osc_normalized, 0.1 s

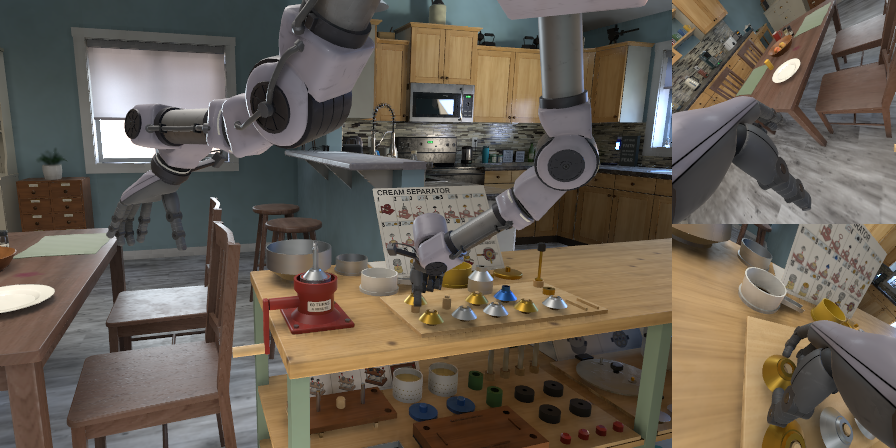R 288 -490 837, 6 3 -100, 25 -97 -1, 29, tips 15 16 109, 24 77 110, 5 44 67, -12 41 60, -27 39 54. L 641 -27 1046, 0 0 -100, -100 0 0, 96, tips 15 12 123, 26 -105 124, 5 -106 125, -16 -106 122, -40 -102 103. Base. Camera -34 564 1241, 45 -87 -19, -89 -46 0

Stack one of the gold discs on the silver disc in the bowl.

[0.023, 0.011, 0.080, 0.000, 0.000, 0.000, 0.70, 0.000, 0.000, 0.000, 0.000, 0.000, 0.000, 0.000, 0.000, 0.000, 0.000, 0.000, 0.000, 0.000, 0.000, 0.000, 0.000, 0.000, 0.000, 0.000, 0.000, 0.000, -1.00, 0.000, 0.000, 0.000, 0.000, 0.000, 0.000, 0.000, 0.000, 0.000, 0.000, 0.000, 0.000, 0.000, 0.000, 0.000, 0.000, 0.000, 0.000]
